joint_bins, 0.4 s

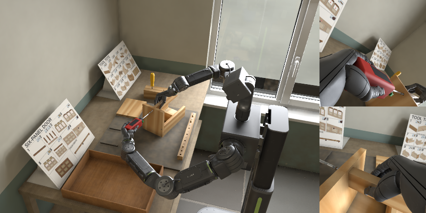R joints 120 73 -124 117 68 -42 83, 537 -260 996, 14 48 -87, 96 -29 0, 11, tips 12 27 104, 17 51 105, 3 51 105, -11 51 102, -24 50 92. L joints 55 25 -55 72 137 -35 9, 612 -31 1012, -29 -96 1, -96 29 0, 35, tips 12 -15 104, 18 -63 105, 2 -62 105, -12 -61 102, -23 -59 92. Torso joints 681. Base. Camera 100 1255 2134, 22 -78 -58, -96 -28 2

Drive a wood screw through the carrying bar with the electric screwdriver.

128 128 128 128 128 128 128 2 128 128 128 128 128 128 128 128 128 128 128 128 128 128 128 128 128 128 129 128 129 129 64 128 128 128 128 128 128 128 128 128 128 128 128 128 128 128 128 128 128 128
